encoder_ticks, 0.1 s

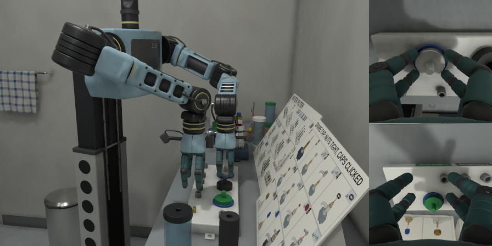R joints 102 61 -125 118 83 -66 -48, 400 -250 101, 0 0 -100, -26 97 0, 50, tips 18 -33 131, 19 33 131, -19 33 131, -19 -33 131. L joints 68 7 -92 81 -113 83 1, 429 -39 53, 2 3 -100, 25 -97 -2, 36, tips 19 27 131, 19 -26 131, -19 -26 131, -19 26 131. Torso joints 785. Base. Camera 709 -1014 464, -39 89 -24, 92 40 0
3208,2743,628,3395,2996,1297,1501,50,18,-33,131,19,33,131,-19,33,131,-19,-33,131,2819,2125,997,2967,764,2993,2055,36,19,27,131,19,-26,131,-19,-26,131,-19,26,131,785,0,0,2048

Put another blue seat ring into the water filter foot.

3209,2744,628,3396,2995,1297,1501,51,18,-33,131,19,34,131,-19,33,131,-19,-33,131,2825,2129,1001,2977,768,3001,2059,56,18,36,131,19,-36,131,-19,-38,131,-19,37,131,785,0,0,2048
